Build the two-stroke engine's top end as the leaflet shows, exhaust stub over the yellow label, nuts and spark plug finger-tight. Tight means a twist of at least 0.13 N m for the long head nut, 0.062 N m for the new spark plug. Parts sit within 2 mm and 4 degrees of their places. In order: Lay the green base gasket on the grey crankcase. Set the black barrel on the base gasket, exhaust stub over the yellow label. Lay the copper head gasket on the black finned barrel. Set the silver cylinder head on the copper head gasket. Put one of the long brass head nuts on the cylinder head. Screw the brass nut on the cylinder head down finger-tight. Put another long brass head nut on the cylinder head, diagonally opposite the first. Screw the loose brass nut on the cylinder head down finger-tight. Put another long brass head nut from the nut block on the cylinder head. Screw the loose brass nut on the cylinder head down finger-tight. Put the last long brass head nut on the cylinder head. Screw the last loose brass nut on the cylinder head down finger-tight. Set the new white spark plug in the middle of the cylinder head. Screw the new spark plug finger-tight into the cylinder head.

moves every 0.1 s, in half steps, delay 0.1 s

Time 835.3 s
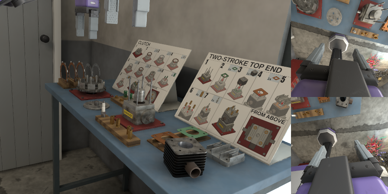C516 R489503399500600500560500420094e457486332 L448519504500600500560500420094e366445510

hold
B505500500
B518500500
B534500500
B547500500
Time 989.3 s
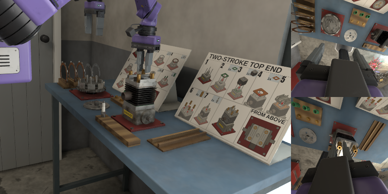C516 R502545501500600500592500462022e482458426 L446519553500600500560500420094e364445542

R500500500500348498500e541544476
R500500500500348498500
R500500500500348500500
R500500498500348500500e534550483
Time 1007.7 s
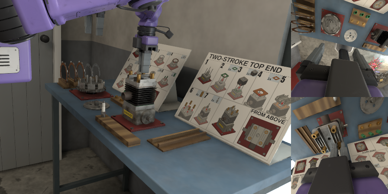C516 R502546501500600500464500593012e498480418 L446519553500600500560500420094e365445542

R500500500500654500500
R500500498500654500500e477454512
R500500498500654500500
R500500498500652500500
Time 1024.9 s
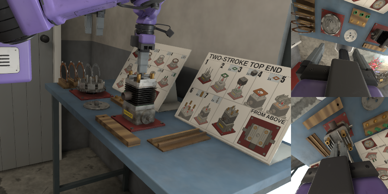C516 R501544491500600500482500598010e499478408 L446519552500600500560500420094e365445542

R500500500500658502500e477452510
R500500500500656500500
R500500500500656500500e474454513
R500500500500656500500
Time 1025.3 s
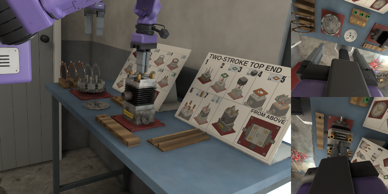C516 R501544491500600500566500575010e495470409 L446519552500600500560500420094e365446542

R500500500500658502500
R500500500500658502500e462448522
R500500500500658500500
R500500500500658500500e457454526
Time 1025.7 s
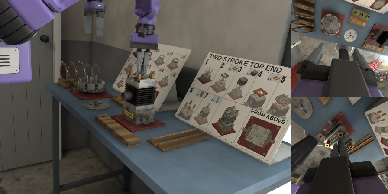C516 R501544491500600500600500496010e489462413 L446519552500600500560500420094e365445542

R500500500500658500500
R500500500500658500500
R500500500500656500500e446458537
R500500500500656500500
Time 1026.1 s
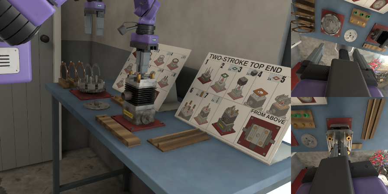C516 R501544491500600500559500419010e482454417 L446519553500600500560500420094e365445542

R500500500500656500500
R500500500500658500500e439470542
R500500500500658500500
R500500500500658500500
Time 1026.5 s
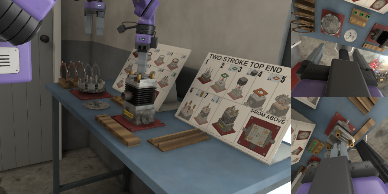C516 R501544491500600500474500403010e472448424 L446519553500600500560500420094e365445542

R500500500500648500500
R500500500500606500500
R500500500500558500500
hold
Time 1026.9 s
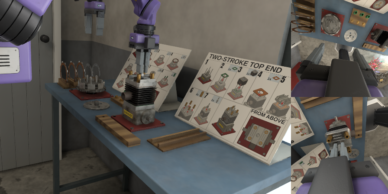C516 R501544491500600500411500454010e462445431 L446519553500600500560500420094e365445542

hold
hold
hold
R500500500500450498510e524504482
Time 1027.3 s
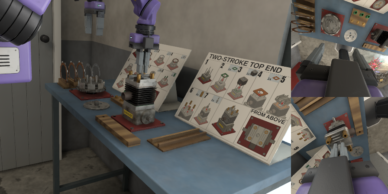C516 R501544491500600500407500463010e461445432 L446519553500600500560500420094e365445542

R500500500500400498500
R500500500500360500500
R502500498500348500500e565520454
R502498498500344500500
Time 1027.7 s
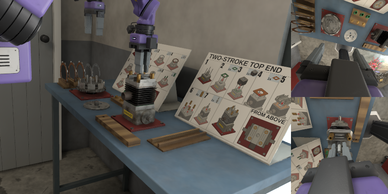C516 R500544491500600500439500421020e466446428 L446519553500600500560500420094e365445542

R500498500500344500500e565530454
R500498500500342498500
R500500500500342498500e563540458
R500500500500342498500
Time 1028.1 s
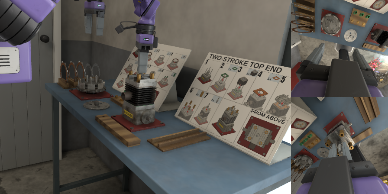C516 R501544491500600500524500403020e477450421 L446519553500600500560500420094e365445542

R500500500500344500500
R500500500500344500500e551552469
R500500500500344500500
R500500500500344498500e545556472
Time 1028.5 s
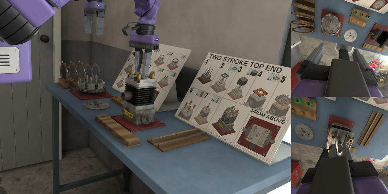C516 R500544491500600500591500458020e486457415 L446519553500600500560500420094e365445542

R500500500500344498500
R500500500500344498500
R500500500500344500500e534554483
R500500500500342500500
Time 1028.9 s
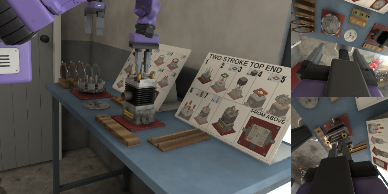C516 R500544491500600500590500545020e492466411 L446519553500600500560500420094e364445542

R500502500500342498500
R500502500500342498500e525554489
R500500500500344498500
R500500500500344498500
